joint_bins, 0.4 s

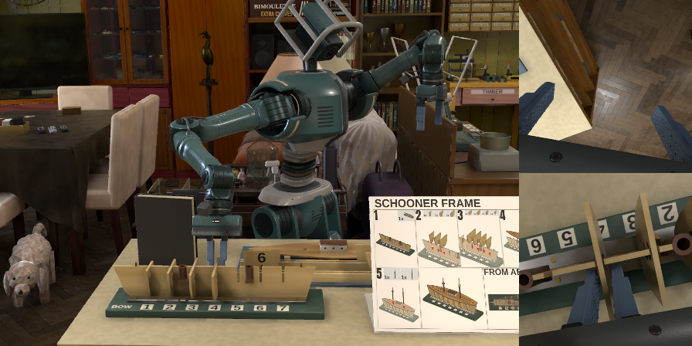R joints 112 106 -119 79 -105 64 31, 290 -733 89, 20 -28 -94, -80 -60 0, 15. L joints 129 30 -109 104 -57 85 -114, 405 101 318, 0 0 -100, 0 100 0, 110. Torso joints 493. Base. Camera 1262 -1717 667, -63 74 -25, 76 65 -2

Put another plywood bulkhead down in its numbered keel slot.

126 131 158 137 125 155 122 41 128 128 128 128 128 128 128 255 128 128 128 128
